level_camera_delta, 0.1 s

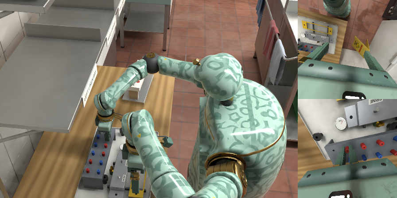R -162 1124 1028, -1 100 0, -11 0 -99, 12. L -18 869 646, 0 100 -1, -11 -1 -99, 110. Base. Camera 1221, 1 66 75, 100 -2 0

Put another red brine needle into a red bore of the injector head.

R501474499500500500497 L500500500 B500500500
